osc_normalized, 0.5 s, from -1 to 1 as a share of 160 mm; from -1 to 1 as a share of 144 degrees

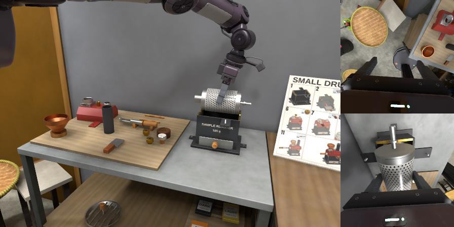R 436 -647 190, 7 24 -97, -96 26 0, 82. L 462 210 353, 0 0 -100, 0 -100 0, 110. Base. Camera -402 -496 439, 93 4 -36, 5 -100 2

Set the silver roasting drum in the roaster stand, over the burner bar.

[-0.001, 0.007, -0.025, 0.004, 0.001, 0.000, -0.32, -0.002, 0.000, 0.001, 0.000, 0.000, 0.000, -1.00, 0.000, 0.000, 0.000]
